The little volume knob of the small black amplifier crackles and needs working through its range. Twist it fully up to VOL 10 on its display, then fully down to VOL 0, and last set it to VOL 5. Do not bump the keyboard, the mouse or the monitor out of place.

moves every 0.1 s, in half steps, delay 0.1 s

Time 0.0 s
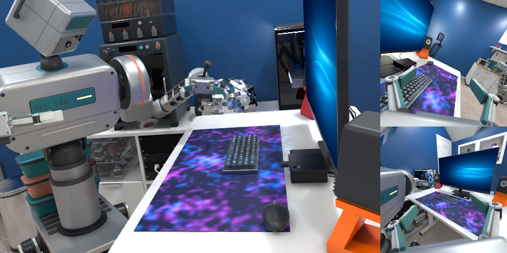C516 R405553492587507549550483415144e311624466 L506572584505507400402482494144e435609679

hold
L505504487505502503500
L515508467512508507500
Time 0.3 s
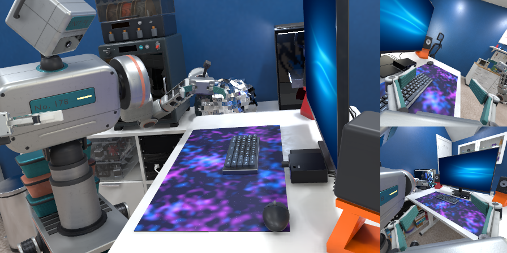C516 R405553492587507549550483415144e311624466 L506572584505507400402482494144e435609679

L530512437521516512500
L549514408528524516500
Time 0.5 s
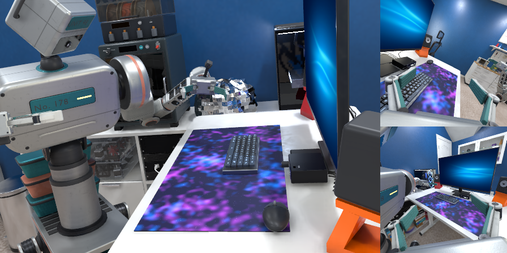C516 R405553492587507549550483415144e311624466 L507573581503510401402480495144e438607680

L560516385530528520500
L567518373529532526481
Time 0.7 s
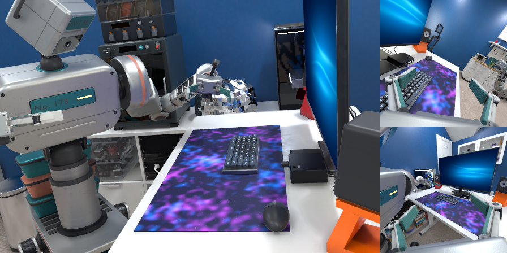C516 R405553492587507549550483415144e311624466 L511574574495518402403476501144e450603682

L567522365525530529500
L565524364519528532474
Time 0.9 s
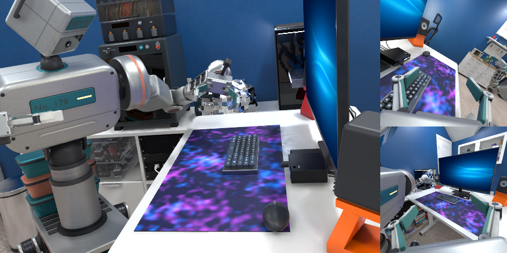C516 R405553492587507549550483415144e311624466 L517575564484524404405468508126e468596682

L564526363510520534500
L564528363503512534474e642428416
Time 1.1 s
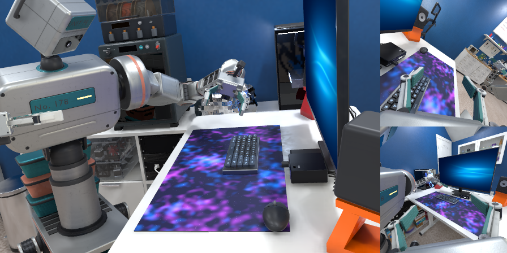C516 R405553492587507549550483415144e311624466 L522577553474527407409460514106e485589677

L564530363496500535500e614438420
L564534363490490533474
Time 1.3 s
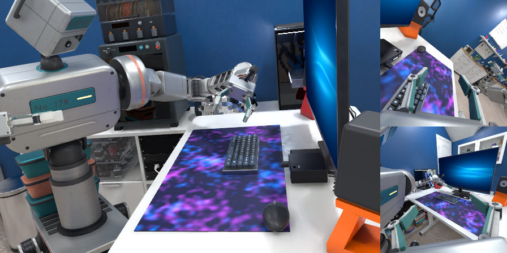C516 R405553492587507549550483415144e311624466 L527579542467525409415451517087e498583670

L563536365486478531500
L562538370487466527500
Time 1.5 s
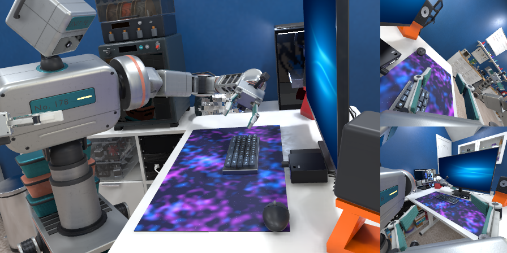C516 R405553492587507549550483415144e311624466 L531581531467520408419443517067e506578664

L560540382489458523481e546476446
L553540397493454519500e532488456
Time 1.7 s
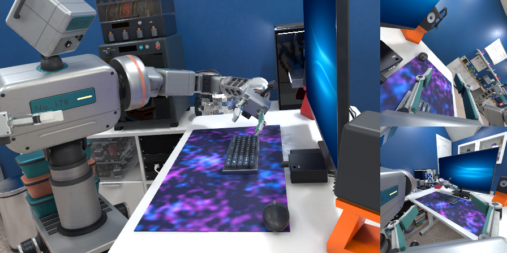C516 R406553492587507549550483415144e311624466 L536584520473514405423438513062e512575658

L549538408495454516475
L545538415496454514500
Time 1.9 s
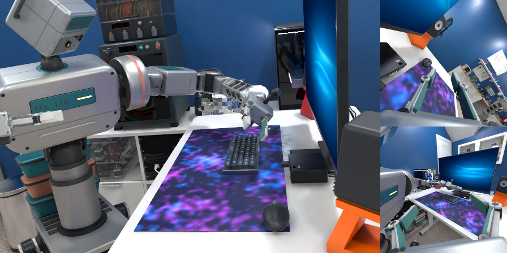C516 R405553492587507549550483415144e311624466 L540587512483511402425434505043e515573654

L545536415497452512500
L543532423499452513500
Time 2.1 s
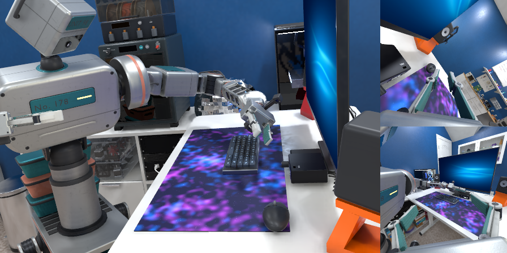C516 R405553492587507549550483415144e311623466 L544590506495510401427431497028e517575650

L538526434502454513500
L532518454506458510500
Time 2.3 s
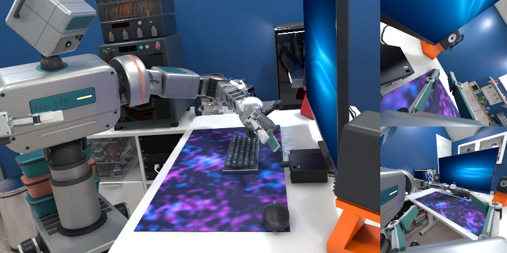C516 R406553492587507549550483415144e311624466 L548593500507510401431429488028e519577646

L525512473509462508500
L520510489517464503500e521452475
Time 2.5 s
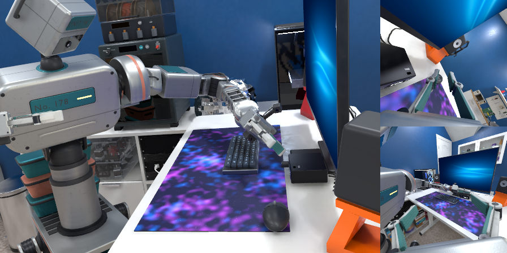C516 R405553492587507549550483415144e311623466 L550595496518511402435427480028e521576642

L513508498522466499500
L509510505530466497500
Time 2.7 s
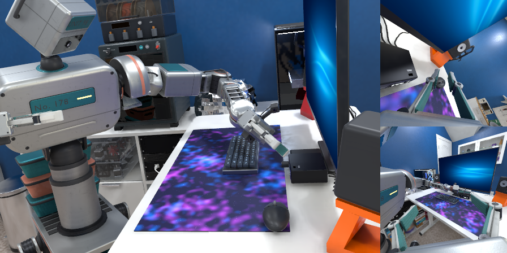C516 R405553492587507549550483415144e311624466 L552595495527515405438427471028e523572640

L504510509537468496500
L502510513543468497500
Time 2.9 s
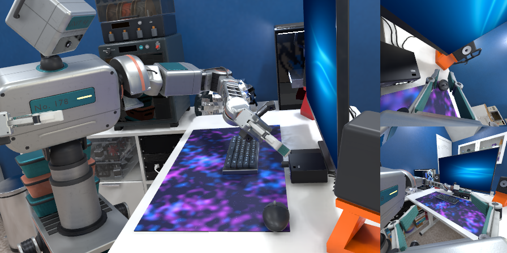C516 R405553492587507549550483415144e311623466 L553595495536522409440431460028e524570638

L499508518546472501500
L496510527548472505500
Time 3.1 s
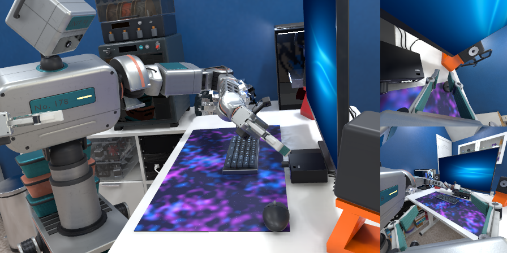C516 R405553492587507549550483415144e311624467 L553596496544531416444436447028e525568636

L493510535547474507500
L489512547549472508500
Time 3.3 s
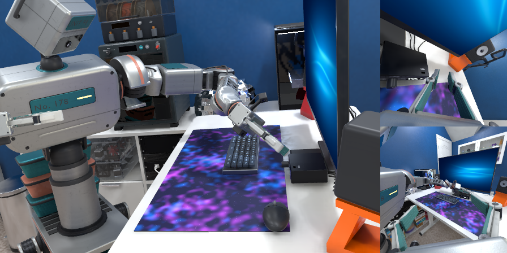C516 R406553492587507549550483415144e311624467 L553597498549542424449443436028e526568633

L488512556547472507500
L488516565547470507500
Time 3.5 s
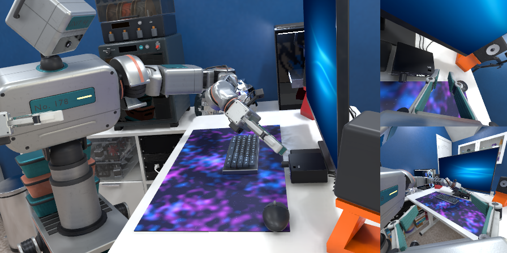C516 R405553492587507549550483415144e311624467 L552598502554552434455451425028e527567630

L489522570546470504500
L492526574545470503500
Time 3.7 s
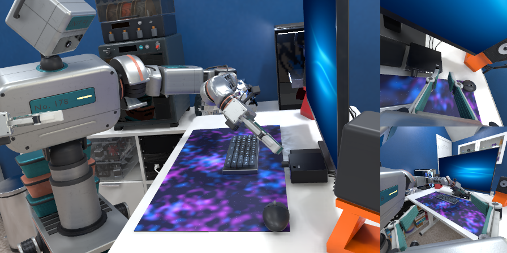C516 R405553492587507549550483415144e311624467 L551599507557561445462460417028e528567627

L493530575540470503500
L495528569534472501500
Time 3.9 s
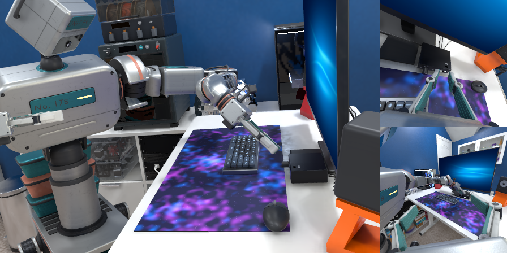C516 R405553492587507549550483415144e311624467 L550601513561567457469471410028e529567623

L495526560526476499500
L497520545519484499500
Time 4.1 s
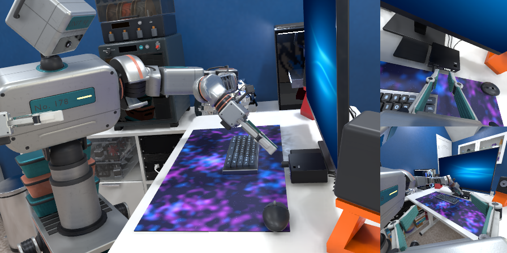C516 R405553492587507549550483415144e311624466 L549603518563571468475479405028e529567621

hold
hold
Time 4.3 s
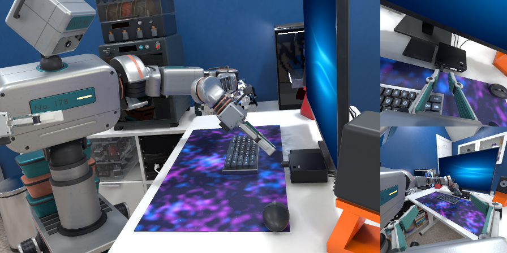C516 R405553492587507549550483415144e311623466 L549605522565572474479484404028e529568620

hold
hold
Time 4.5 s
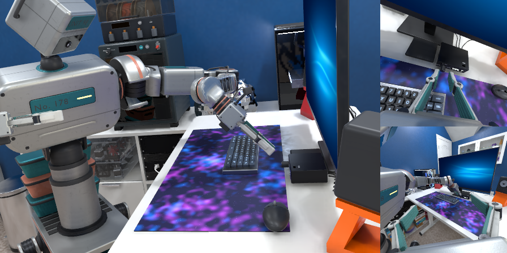C516 R405553492587507549550483415144e311623466 L549605523565572475480485403028e529568620

hold
L519514495503500511500
L536528491506502522500
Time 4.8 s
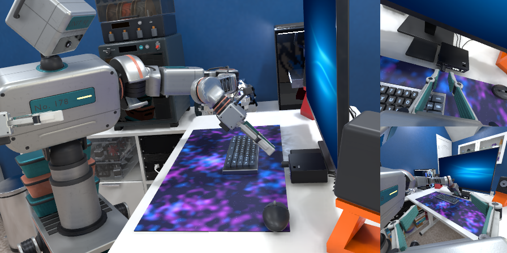C516 R405553492587507549550483415144e311623466 L549605523565572476480485403028e529568620

L545540487506502522500
L540544486503502515500
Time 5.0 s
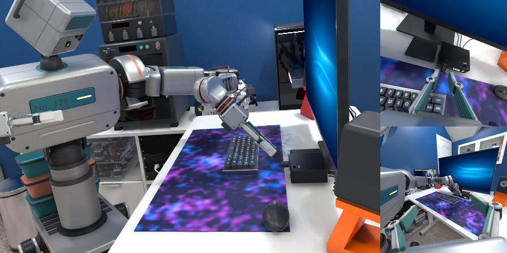C516 R405553492587507549550483415144e311623466 L551607522562575477481486403028e529568619

L530540488
L524532491
